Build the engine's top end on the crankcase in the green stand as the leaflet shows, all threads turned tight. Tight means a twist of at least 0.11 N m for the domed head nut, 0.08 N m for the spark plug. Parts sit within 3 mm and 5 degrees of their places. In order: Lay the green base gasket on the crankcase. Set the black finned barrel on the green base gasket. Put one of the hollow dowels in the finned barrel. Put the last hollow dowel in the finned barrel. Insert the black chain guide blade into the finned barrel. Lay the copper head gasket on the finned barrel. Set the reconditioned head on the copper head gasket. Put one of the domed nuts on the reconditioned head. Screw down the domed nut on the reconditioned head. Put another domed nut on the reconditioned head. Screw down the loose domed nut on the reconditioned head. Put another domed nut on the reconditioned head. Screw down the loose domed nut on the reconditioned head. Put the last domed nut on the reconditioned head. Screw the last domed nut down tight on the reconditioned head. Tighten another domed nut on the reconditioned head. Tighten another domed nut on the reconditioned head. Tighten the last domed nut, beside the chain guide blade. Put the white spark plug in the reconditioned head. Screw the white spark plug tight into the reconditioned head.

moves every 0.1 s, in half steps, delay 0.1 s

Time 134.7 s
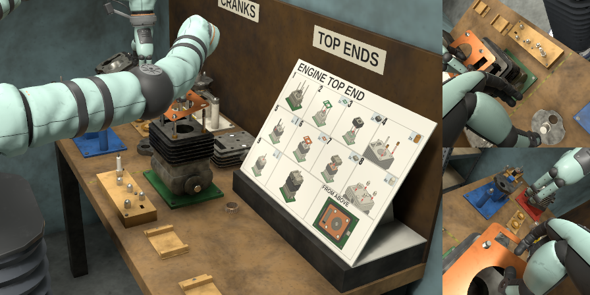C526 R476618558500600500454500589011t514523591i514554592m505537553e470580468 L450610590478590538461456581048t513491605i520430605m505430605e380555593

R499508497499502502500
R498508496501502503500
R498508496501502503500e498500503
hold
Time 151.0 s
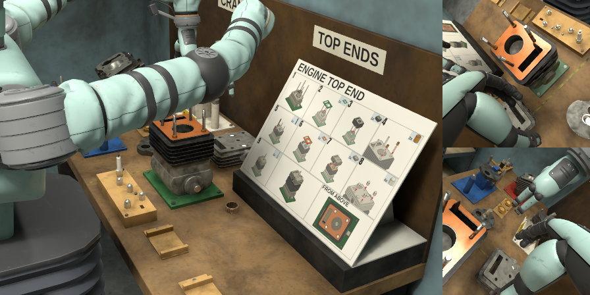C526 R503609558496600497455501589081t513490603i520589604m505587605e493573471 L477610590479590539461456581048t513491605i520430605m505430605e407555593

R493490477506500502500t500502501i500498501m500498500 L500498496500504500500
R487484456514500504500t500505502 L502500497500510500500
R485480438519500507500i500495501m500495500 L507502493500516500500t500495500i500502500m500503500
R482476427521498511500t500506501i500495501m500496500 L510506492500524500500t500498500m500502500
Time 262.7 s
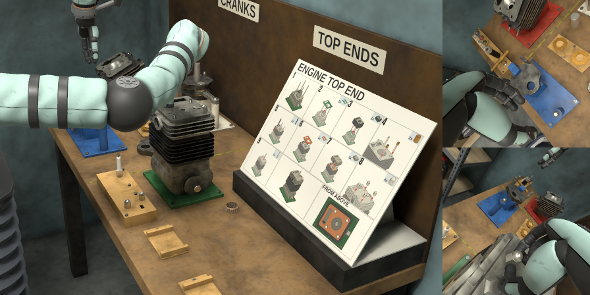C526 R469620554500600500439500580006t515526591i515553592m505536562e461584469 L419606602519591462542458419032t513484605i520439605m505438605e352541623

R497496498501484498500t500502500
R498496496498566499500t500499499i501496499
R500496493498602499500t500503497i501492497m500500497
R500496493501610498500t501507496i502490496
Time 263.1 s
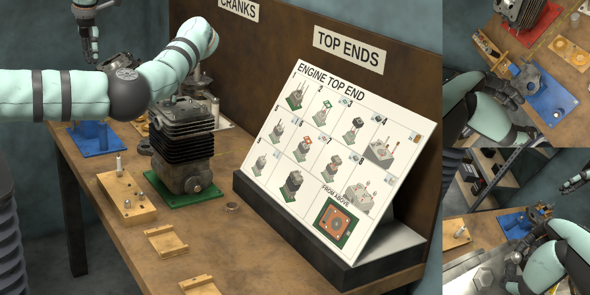C526 R469620554500600500429500570006t515526591i515554592m505537563e460584473 L419606602519591462542458419032t513484605i520439605m505438605e352541623

R500498496501610498500t501507497i502491496
R500498496502610501500m500500497
R499498494502610501500
R499498494501608498500i500492496m500500497
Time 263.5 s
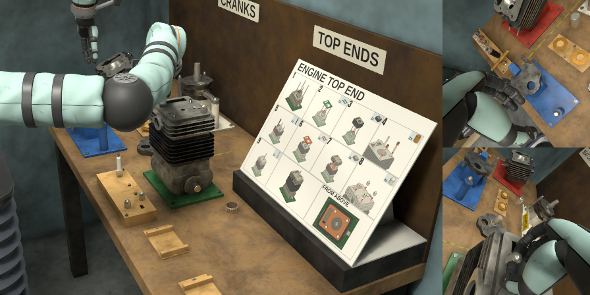C526 R469620553500600499504501600003t515528590i516551591m506537559e462579458 L419606602519591462542458419032t513484605i520439605m505438605e352541623

R499496494501610498500m500500497
R498496496501610498500
R499496497501610498500
R498496496500610500500t500508497i502491496m500500498
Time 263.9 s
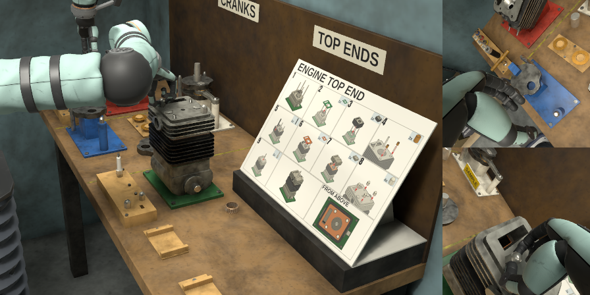C526 R469620553499600500577500564003t515528590i515550591m506537556e462569463 L419606602519591462542458419032t513484605i520439605m505438605e352541623

R498496496498610499500
R498496496498602499500
R499496497499564497500m500501499
hold
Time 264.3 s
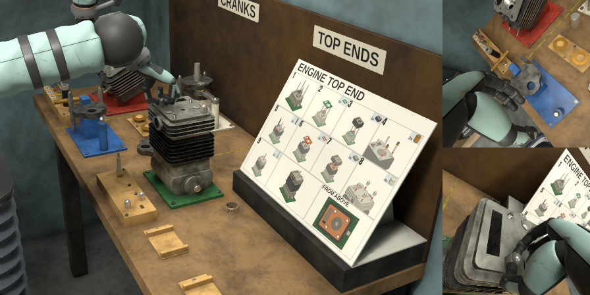C526 R468620552499600501599501488003t515527590i516550591m506537554e456559482 L419606602519591462542458419032t513484605i520439605m505438605e352541623

hold
hold
R502496497497500501500t501507497i500494496
R502498497497492501500t500502499i500498499
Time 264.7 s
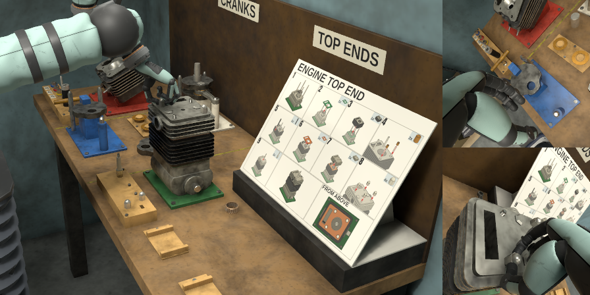C526 R468620552500600501598500479004t514527590i516549592m506538553e454558485 L419606602519591462542458419032t513484605i520439605m505438605e352541623

R502498497497454501500t500499500i500501500
R504498498499412502500t500499500i501502500
R504498498502394501500t500498500i501502500
R502498497502390501500t499498500i500503500e526552410
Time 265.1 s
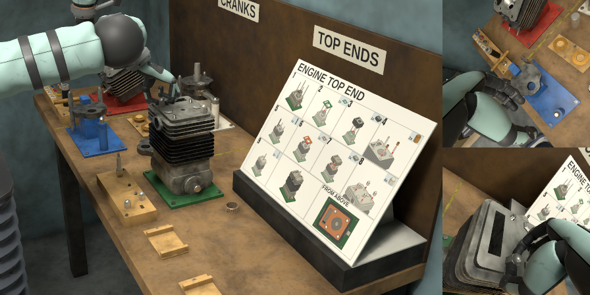C526 R468620553499600499599501513006t515526590i516551592m506538553e458563477 L418606602519591462542458419032t513484605i520439605m505438605e352541623

R502498497500390500500t499496500i500503500
R501496498500390500500
R499496502502388501500t500499500i499503500m500499504
R499496502502388501500t500501500m500499506
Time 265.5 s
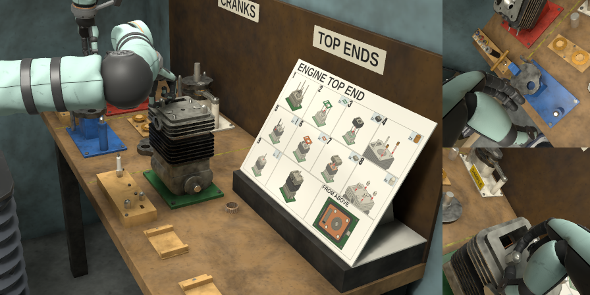C526 R469620553500600498558502582012t514522590i516554592m506538553e462573460 L419606601519591462542458419032t513484605i520439605m505438605e352541623

R502498501502390501500i499501500m500499506
R499498502501392503500t500503500i499497500m500500506
R497496501502390501500t501505500i500495500
R494496501502390501500i500495500
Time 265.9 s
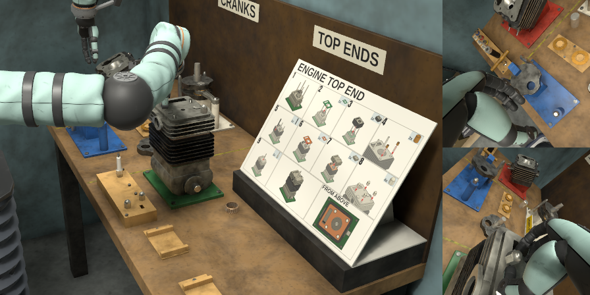C526 R469620553500600498478502597010t514523590i515555592m506536560e462581461 L419606601519591462542458419032t513484605i520439605m505438605e352541623

R494498501502390501500i500500499
R496496500502406501500t500502500i500501499e471500602
R497496498500484500500t500498500i500499499
R498496496498566499500t500500499i501495499m500500499
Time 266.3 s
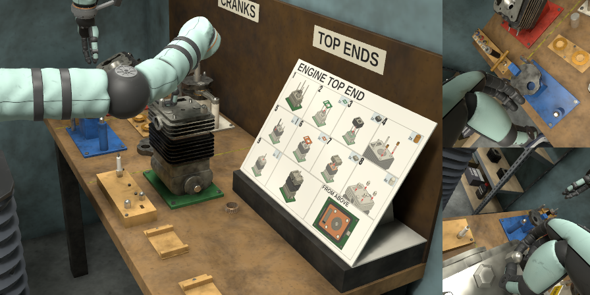C526 R469620554499600500415500552006t515527591i515554591m506537562e458584478 L419606602519591462542458419032t513484605i520439605m505438605e352541623

R501496491499602497500t500505497i501492497m500500497e520518409
R501496491499610497500t501508496i502491496
R502496494501612498500m500500497
R500498496503612499500i502490496m500500497
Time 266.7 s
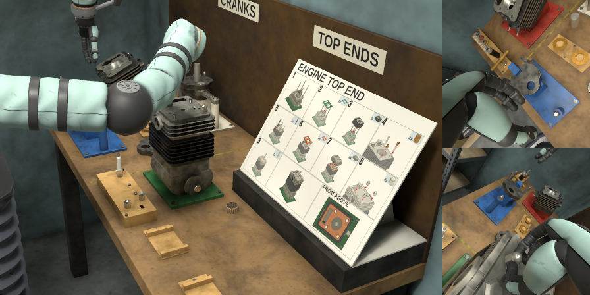C526 R469620554500600498463502593003t515528589i515551591m506537560e461585464 L419606601519591462542458419032t513484605i520439605m505438605e351541623

R499498494503610499500
R499498494501610498500t501507497i501491496m500500497
R499498494501608498500
R499496494501610498500m500500498
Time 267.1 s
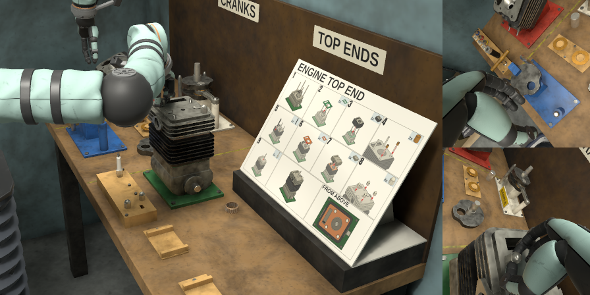C526 R469620553500600498544502590004t515527590i516550591m506537557e462577458 L419606602519591462542458419032t513484605i520439605m505438605e352541623

R498496496501612498500m500500498
R498496496501610498500
R497496498499608497500e469442594
R498496496499596497500t501506498i501494497m500501499
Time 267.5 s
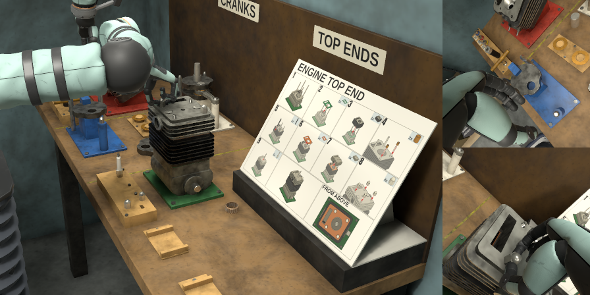C526 R469620552499600500596501528004t515527590i516549591m506537554e460567472 L419606602519591462542458419032t513484605i520439605m505438605e352541623

R501496498499518497500t500502499i500498499m500501500
R503496499500436500500t500499500i500501500m500500501
R502498497502400501500i500502500
R503498495500390500500t500498500i500502500
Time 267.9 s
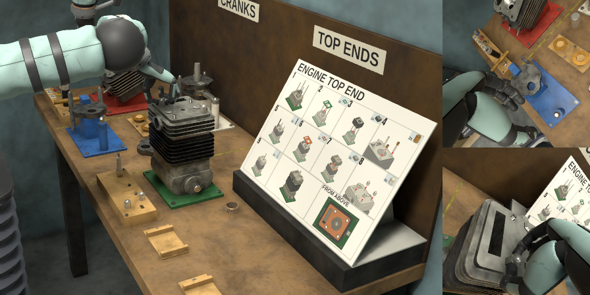C526 R468620553499600499599501513005t514526590i516550591m506538554e459564476 L418606602519591462541458419032t513484605i520439605m505438605e352541623

R501498498500388500500t500497500i500502500
R499496502502390501500t500496501i500503500
R499496502502390501500t500499500i500503500
R499496502502390501500
